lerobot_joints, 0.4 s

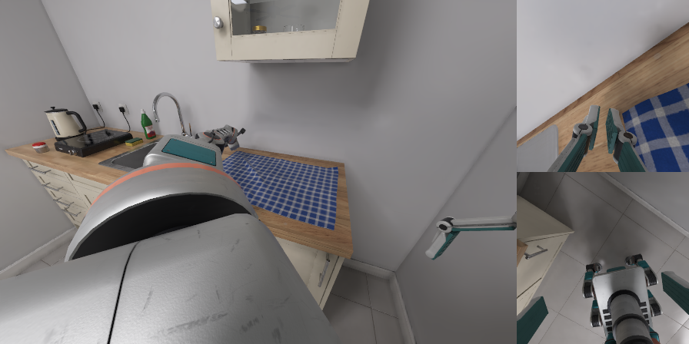R joints 118 5 -87 93 -102 115 -129, 417 44 1132, 0 0 -100, 0 -100 0, 144. L joints 74 78 -97 23 -97 31 -48, 380 1130 944, 29 75 -60, 19 -66 -73, 12. Torso joints 282. Camera 88 82 1392, 35 78 -51, 91 -41 0
{"right_j1.pos": 117.9, "right_j2.pos": 5.2, "right_j3.pos": -87.1, "right_j4.pos": 92.8, "right_j5.pos": -101.7, "right_j6.pos": 114.7, "right_j7.pos": -128.8, "right_grip.pos": 100, "left_j1.pos": 74.0, "left_j2.pos": 78.5, "left_j3.pos": -96.6, "left_j4.pos": 22.7, "left_j5.pos": -96.8, "left_j6.pos": 30.9, "left_j7.pos": -48.5, "left_grip.pos": 8, "t1.pos": 282.0}

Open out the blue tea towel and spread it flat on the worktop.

{"right_j1.pos": 117.9, "right_j2.pos": 5.2, "right_j3.pos": -87.1, "right_j4.pos": 92.8, "right_j5.pos": -101.6, "right_j6.pos": 114.7, "right_j7.pos": -128.8, "right_grip.pos": 100, "left_j1.pos": 88.9, "left_j2.pos": 86.0, "left_j3.pos": -96.4, "left_j4.pos": 37.0, "left_j5.pos": -117.8, "left_j6.pos": 44.8, "left_j7.pos": -44.5, "left_grip.pos": 29, "t1.pos": 282.1}
